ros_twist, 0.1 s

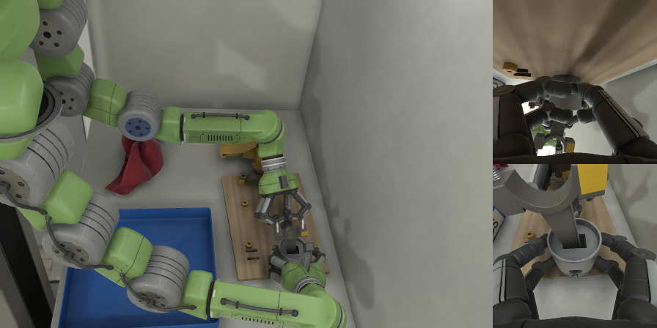R 580 -138 53, 5 86 -51, 100 -6 0, 60, tips 19 -38 146, 18 38 146, -18 35 145, -18 -35 145. L 584 -53 45, 15 -73 -67, 98 20 0, 0, tips 0 -8 142, 18 -11 108, -18 -11 108, -18 11 109. Base. Camera 275 -760 1011, 18 69 -71, 98 -15 10

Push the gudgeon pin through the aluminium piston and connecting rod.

right_twist: {linear: {x: 0.000, y: 0.000, z: 0.000}, angular: {x: 0.00, y: 0.00, z: 0.00}}
right_gripper: {position: 0.045}
right_thumb: {thumb_x: 0.000, thumb_y: 0.000, thumb_z: 0.000}
right_index: {index_x: 0.000, index_y: 0.000, index_z: 0.000}
right_middle: {middle_x: 0.000, middle_y: 0.000, middle_z: 0.000}
right_ring: {ring_x: 0.000, ring_y: 0.000, ring_z: 0.000}
left_twist: {linear: {x: -0.004, y: 0.021, z: 0.005}, angular: {x: 0.00, y: 0.00, z: 0.00}}
left_gripper: {position: 0.000}
left_thumb: {thumb_x: 0.002, thumb_y: 0.010, thumb_z: 0.004}
left_index: {index_x: 0.000, index_y: 0.000, index_z: 0.000}
left_middle: {middle_x: 0.000, middle_y: 0.000, middle_z: 0.000}
left_ring: {ring_x: 0.000, ring_y: 0.000, ring_z: 0.000}
cmd_vel: {linear: {x: 0.000, y: 0.000}, angular: {z: 0.00}}
